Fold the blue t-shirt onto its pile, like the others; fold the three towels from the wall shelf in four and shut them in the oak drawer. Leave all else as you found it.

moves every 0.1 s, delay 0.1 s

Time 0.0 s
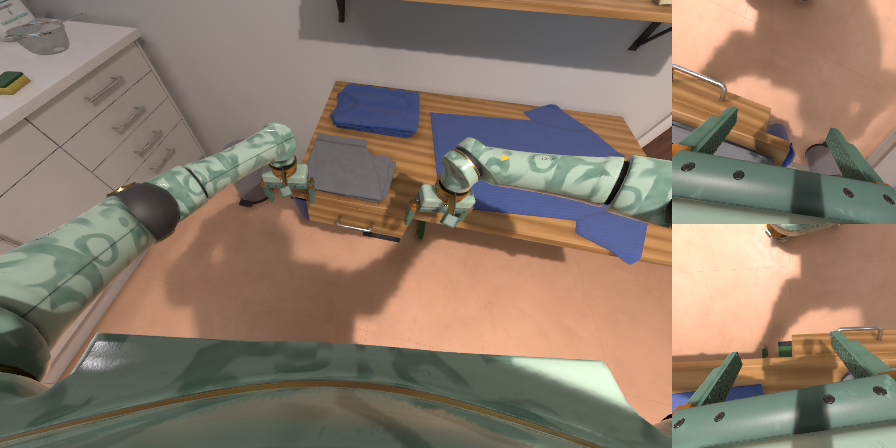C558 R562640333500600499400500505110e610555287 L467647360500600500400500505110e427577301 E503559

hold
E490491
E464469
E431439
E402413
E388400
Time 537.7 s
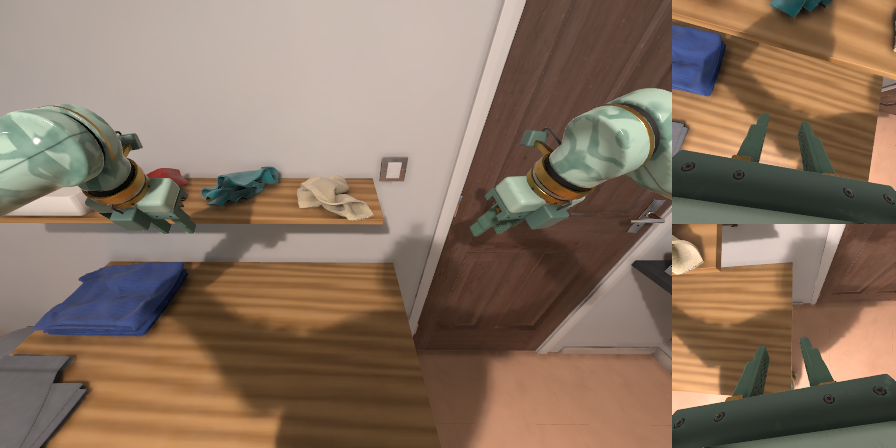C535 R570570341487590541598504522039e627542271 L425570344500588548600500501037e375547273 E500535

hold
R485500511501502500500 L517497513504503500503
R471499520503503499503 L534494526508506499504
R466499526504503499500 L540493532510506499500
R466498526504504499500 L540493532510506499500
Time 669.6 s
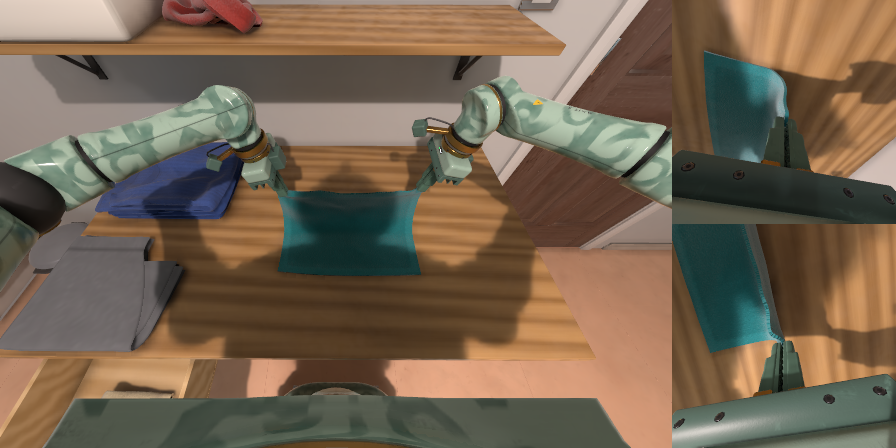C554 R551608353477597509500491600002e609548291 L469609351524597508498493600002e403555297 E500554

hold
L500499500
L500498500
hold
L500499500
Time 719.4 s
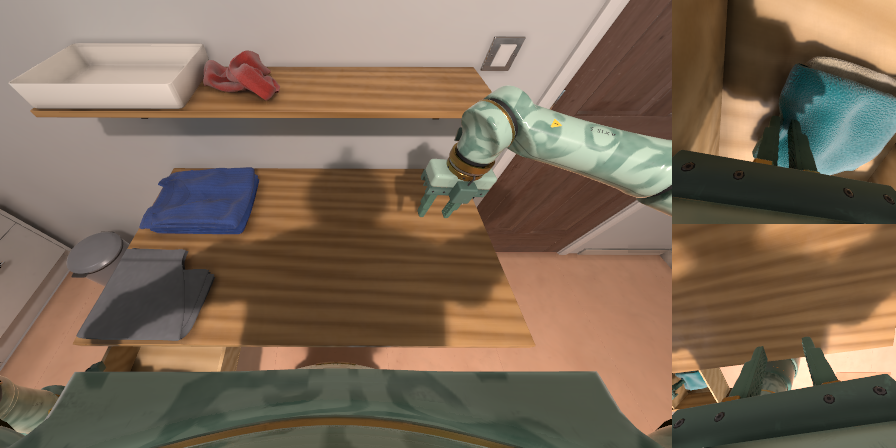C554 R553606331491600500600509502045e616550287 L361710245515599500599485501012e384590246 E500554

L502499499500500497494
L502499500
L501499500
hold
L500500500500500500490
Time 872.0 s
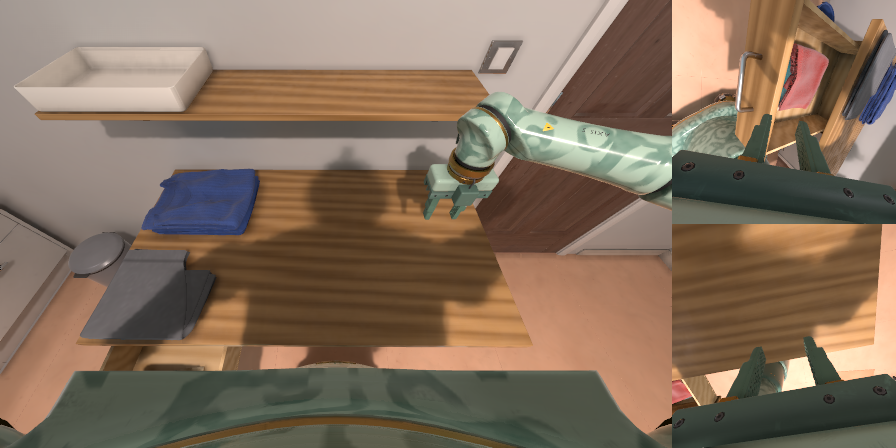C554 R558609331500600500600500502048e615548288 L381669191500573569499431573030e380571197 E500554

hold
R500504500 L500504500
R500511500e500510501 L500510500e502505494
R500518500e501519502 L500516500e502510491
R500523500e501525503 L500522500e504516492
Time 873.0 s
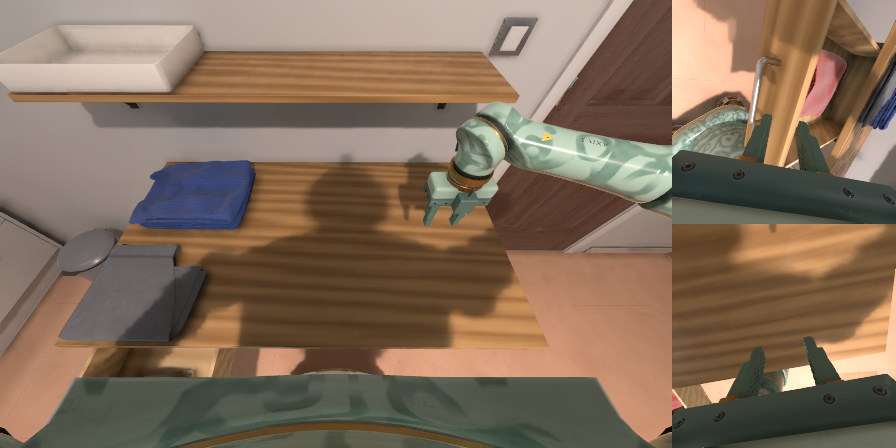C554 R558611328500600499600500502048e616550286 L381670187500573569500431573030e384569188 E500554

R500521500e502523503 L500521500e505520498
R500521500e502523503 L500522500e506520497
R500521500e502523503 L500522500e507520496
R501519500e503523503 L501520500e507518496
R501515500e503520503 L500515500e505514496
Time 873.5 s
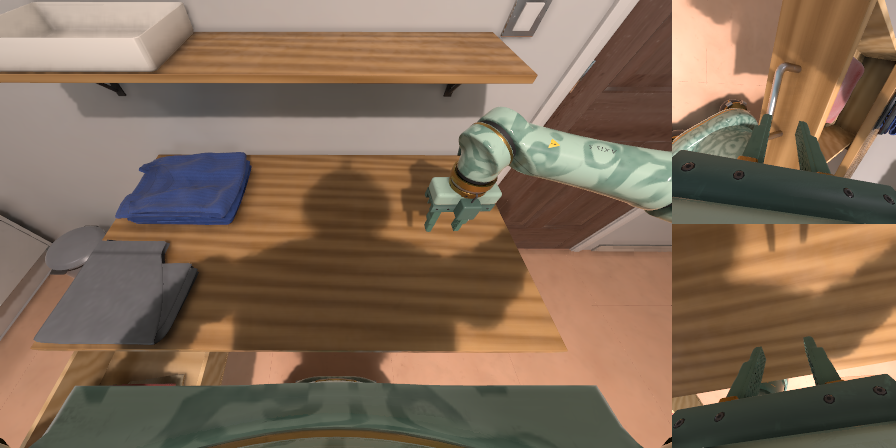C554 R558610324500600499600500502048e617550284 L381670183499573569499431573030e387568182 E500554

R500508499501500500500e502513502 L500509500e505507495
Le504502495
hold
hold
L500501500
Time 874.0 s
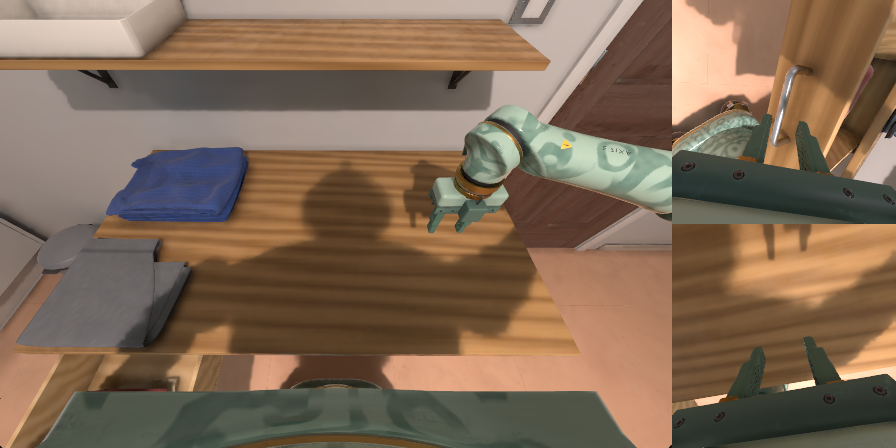C554 R558608322500600500600500502048e618550283 L381668181499573569500431573030e390566178 E500554

hold
L500504503
L500511509
L500517514501499500500
L500519516
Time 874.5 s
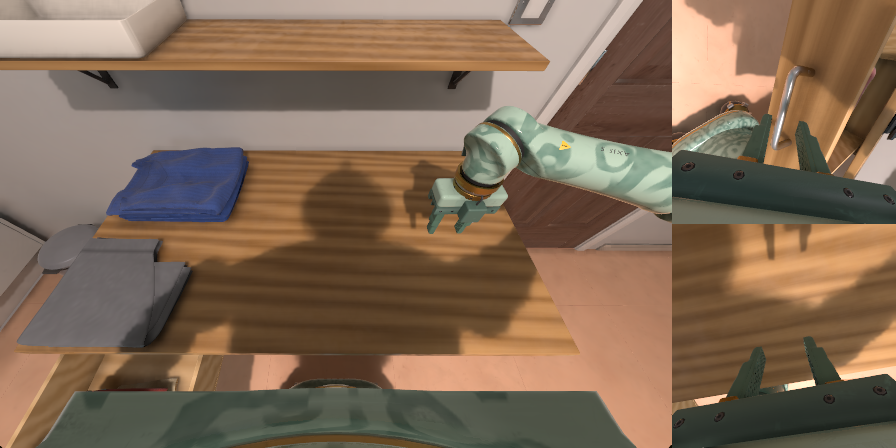C554 R558608322500600500600500502048e618550283 L381671183499573569500431573030e390567179 E500554

L500515513
L500507506
hold
hold
L500500500500500500469
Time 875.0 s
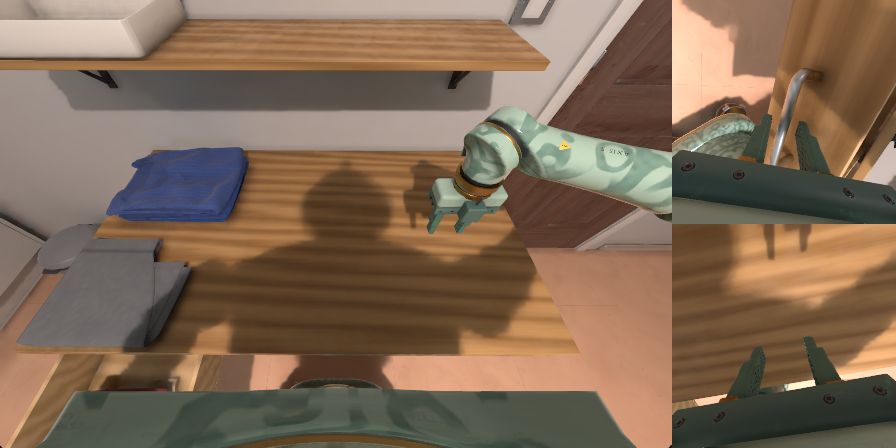C554 R558608322500600500600500502048e618550282 L381677188499572569499431572030e392572181 E500554

L500500500
hold
hold
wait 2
L500499505
L500499511
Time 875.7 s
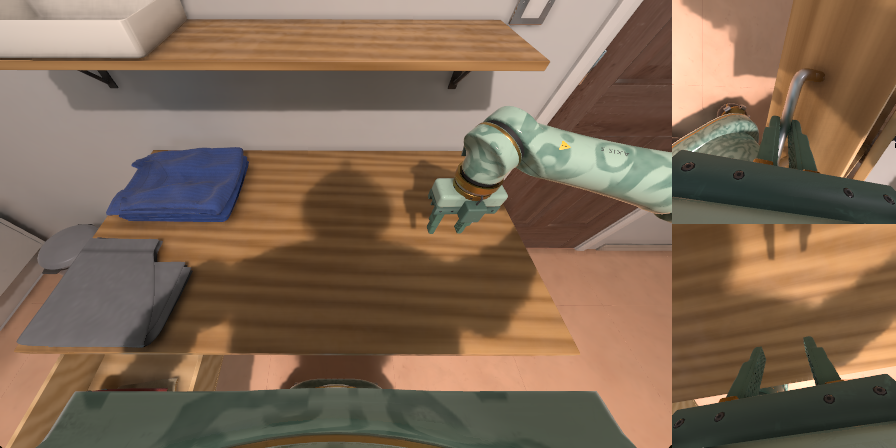C554 R558608322500600500600500502048e618550283 L381677188499572569499431572012e392573181 E500554

L500499518
L500499525
L500499529
L500499532
L500499533
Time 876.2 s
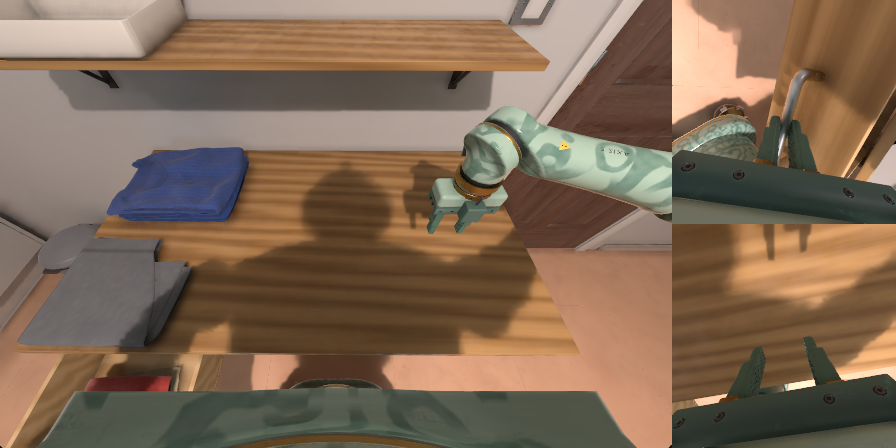C554 R558608322500600500600500502048e618550283 L381677196498573568500432573012e388569183 E500554

L500499533
L499499533
L499499533
L499499533
L499499533
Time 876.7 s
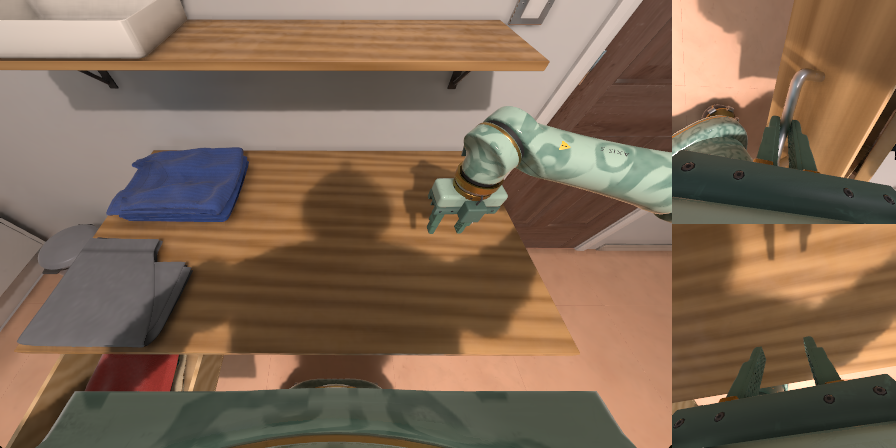C554 R558608322500600500600500502048e618550283 L381677210498573568500432573012e382566186 E500554

L499499533
L499499534e492500511
L499500533e491500514
L499500533e493501512
L499500533
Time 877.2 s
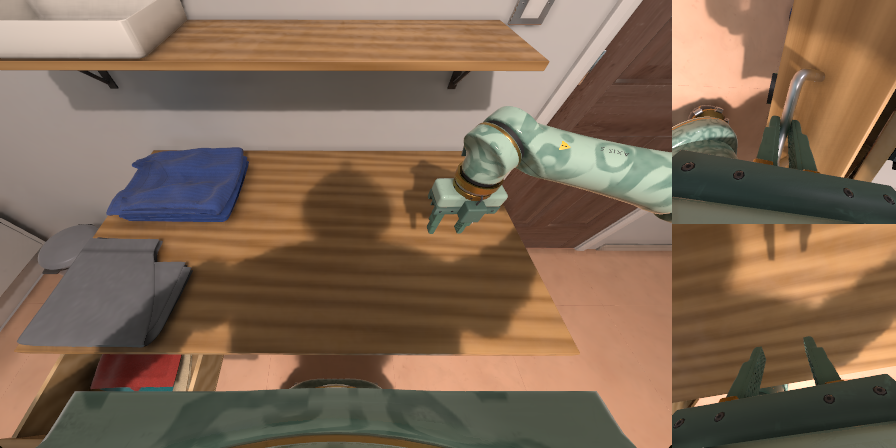C554 R558609322500600500600500502048e618550283 L381677224499573568500432573012e378565191 E500554

L498500534
L498500534
L498500534
L498500534
L498500533
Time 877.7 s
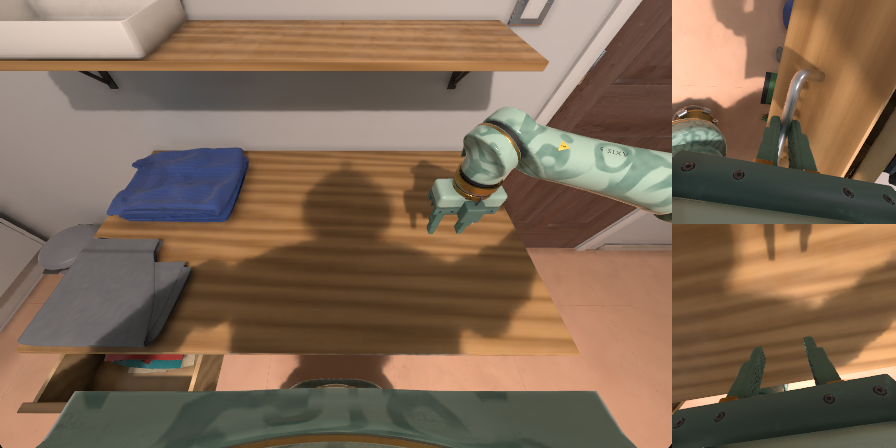C554 R558609322500600500600500502048e618550283 L381677239499573568500432573012e376565195 E500554

L498500533
L498500533
L498500531
L498500527
L498500518
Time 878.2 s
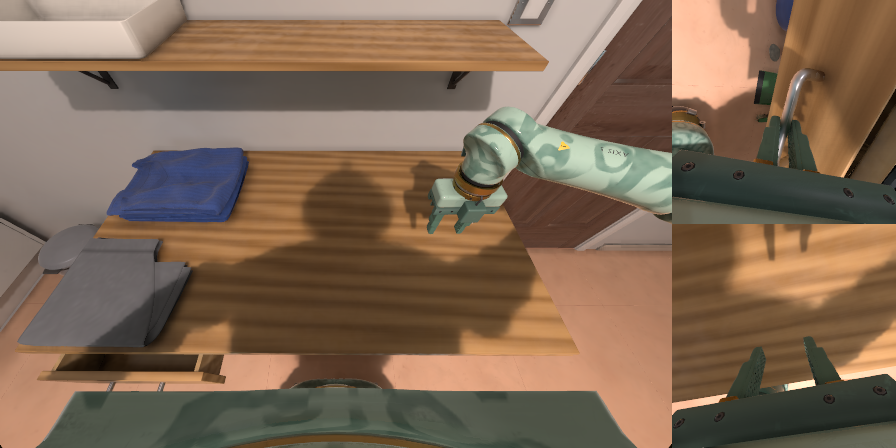C554 R558609322500600500600500502048e618550283 L381677253499573568500432573012e375567198 E500554

hold
L498500507
hold
L498500508
L498500512
L498500517
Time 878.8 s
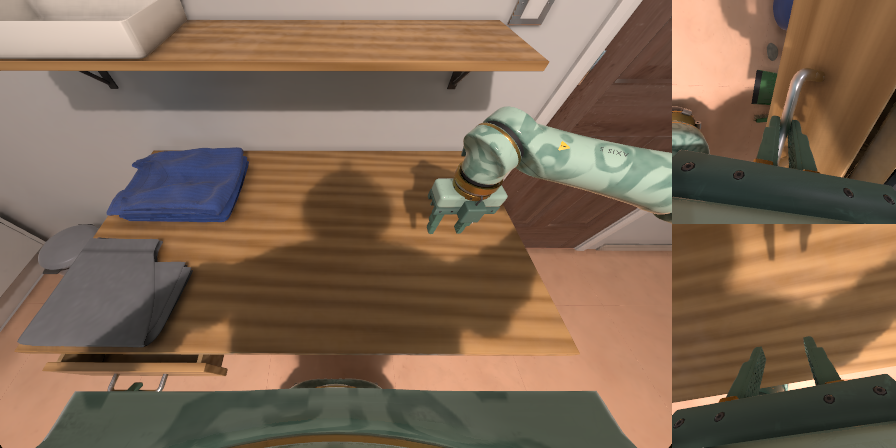C554 R558609322500600500600500502048e618550283 L381677256499573569500431573012e375568199 E500554

L498500519
L498500519
L498500519
L497500520
L497500518e498505508
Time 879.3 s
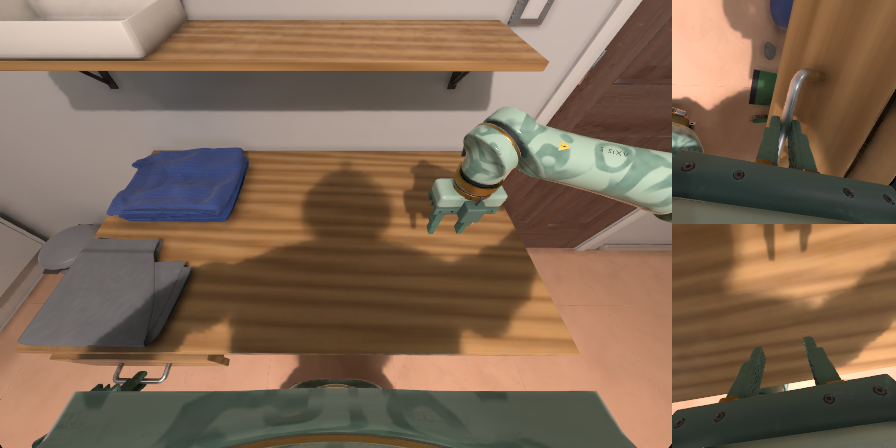C554 R558609322500600500600500502048e618550283 L381677262499573568500431573012e375569200 E500554

L497500516
L497500512
hold
hold
hold
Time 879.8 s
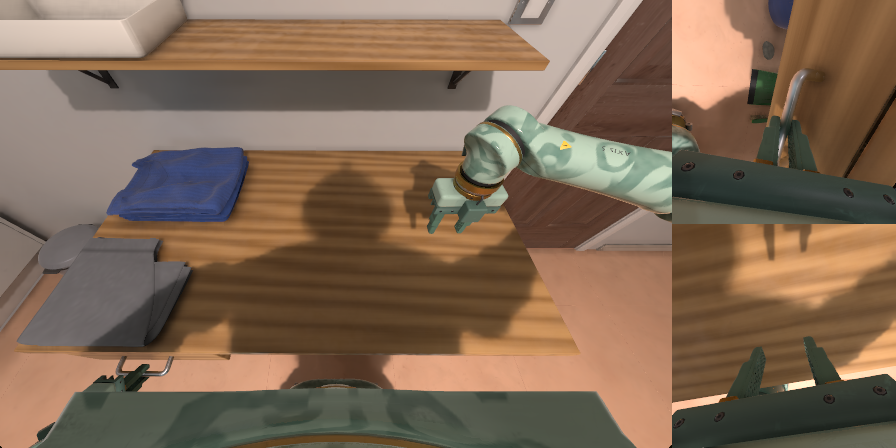C554 R558608322500600500600500502048e618550283 L381677265499573568500432573012e375570202 E500554

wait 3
L498500513
L498500515
L498500516
hold
hold
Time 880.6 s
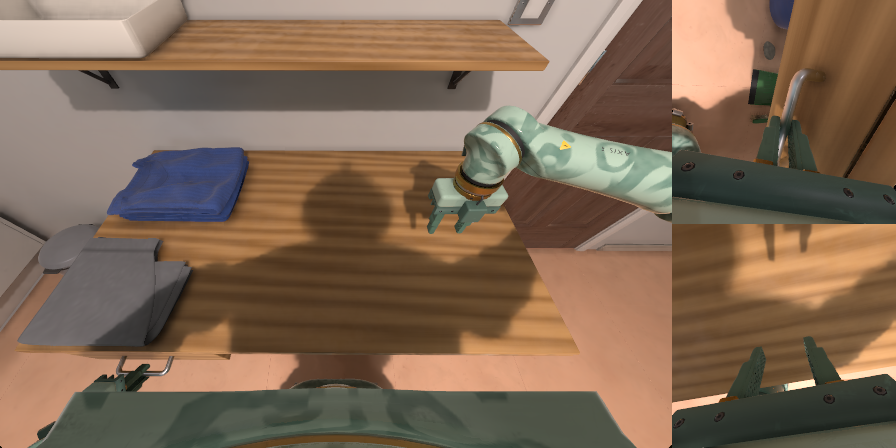C554 R558608322500600500600500502048e618550283 L381677266499574568500432574012e375570202 E500554

L498500508
L499500503502499500516
L499500501
L499499500501499500517
L500492491
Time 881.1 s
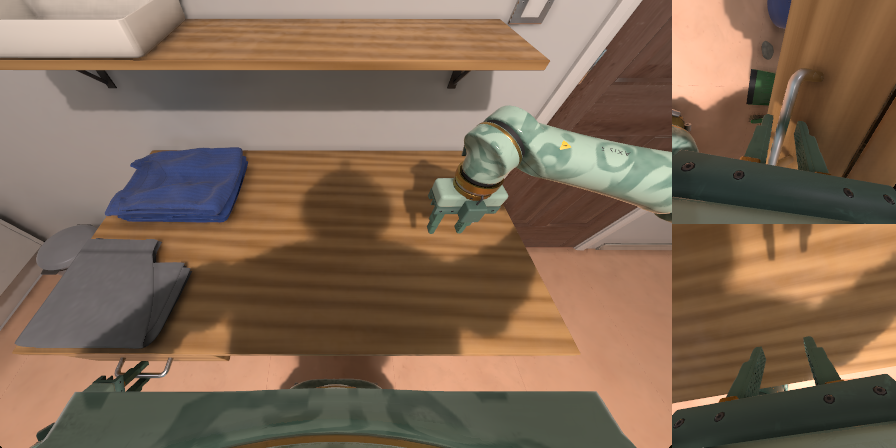C554 R558608322500600500600500502048e618550282 L381677265499573569499431573029e375569201 E500554

L500484485
L500481481
L500480481501500500520
L502478480500500500500
L504477479498500500520e483470520
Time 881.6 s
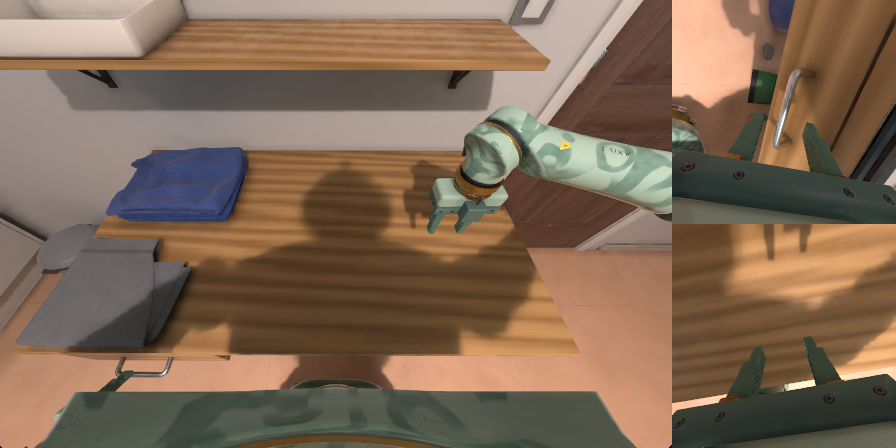C554 R558608322500600500600500502048e618550282 L381668256498573569499431573049e372560199 E500554

L504477478498500500500e474470553
L501477477497500500519e478476561
L500476477497500500500e487481551
L501478478498500500500e493487537
L500486486e497493520
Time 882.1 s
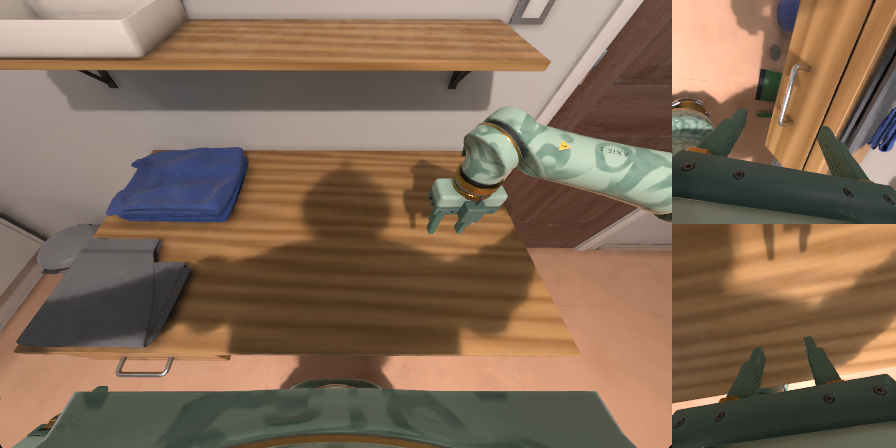C554 R558609322500600500600500502048e618550282 L383656245499576565498435576088e363547221 E500554

L500495495e500498505
L500499499500500500500
hold
hold
hold
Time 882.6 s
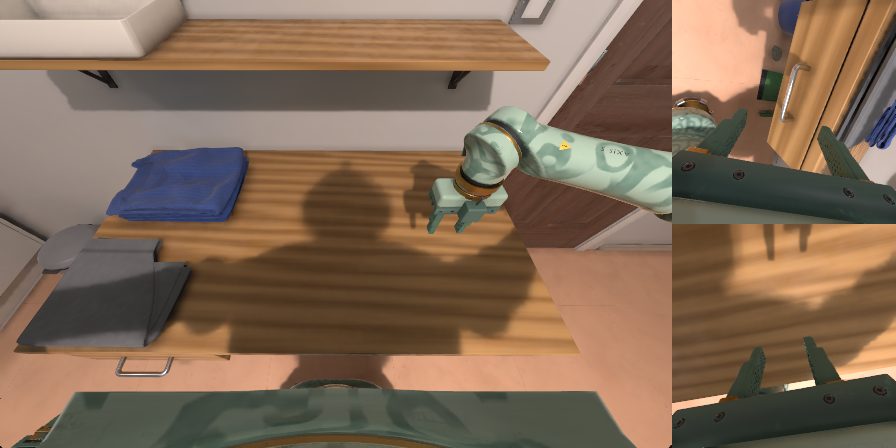C554 R558608322500600500600500502048e618550283 L383653242499576565498435576088e362545226 E500554

hold
hold
hold
hold
hold
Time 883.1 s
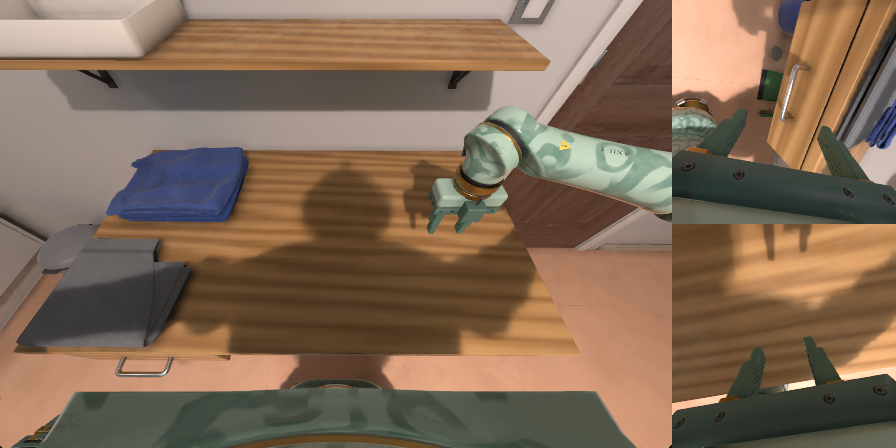C554 R558608322500600500600500502048e618550282 L383653242499576565498435576088e362545226 E500554

hold
hold
hold
hold
hold
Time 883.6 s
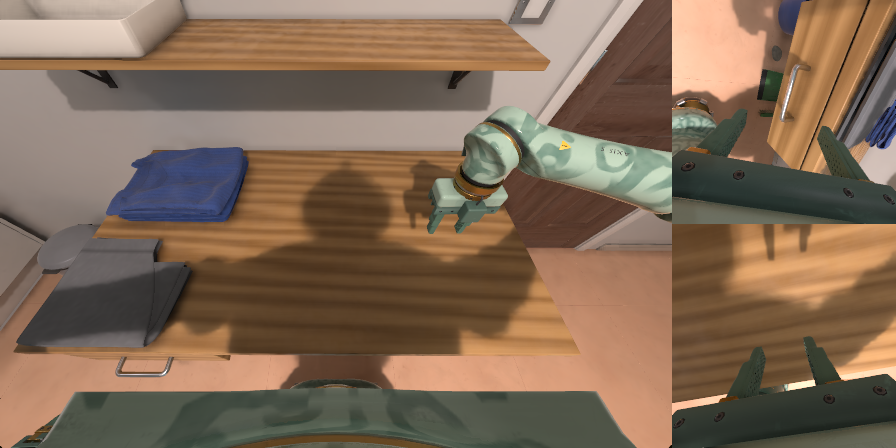C554 R558608322500600500600500502048e618550282 L383653242499576565498435576088e362545226 E500554

done
